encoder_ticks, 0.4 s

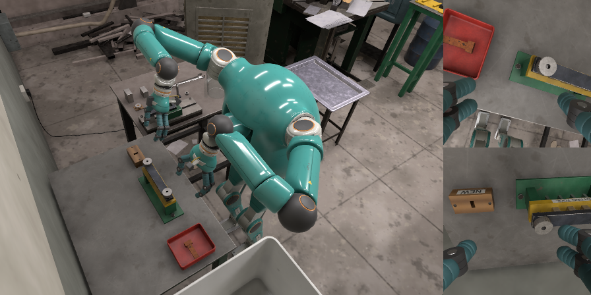R joints 109 74 -65 134 91 -85 -5, 412 -141 212, 38 9 -92, -3 100 9, 79, tips 0 -49 146, 12 48 147, -12 47 147. L joints 101 68 -55 132 -91 92 14, 413 125 207, 37 -10 -92, 24 -95 20, 79, tips 0 49 145, 12 -48 147, -12 -47 146. Torso joints 450. Base. Camera 699 645 1033, -41 -53 -74, -83 56 5
3292,2892,1307,3567,3088,1082,1996,79,0,-49,146,12,48,147,-12,47,147,3196,2819,1423,3553,1007,3095,2207,79,0,49,145,12,-48,147,-12,-47,146,450,0,0,2048

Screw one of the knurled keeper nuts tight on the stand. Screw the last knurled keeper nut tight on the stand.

3287,2967,1338,3658,3061,1109,2023,80,0,-49,146,12,48,147,-12,48,147,3185,2887,1459,3646,987,3073,2240,80,0,49,145,12,-48,147,-12,-48,146,450,0,0,2048
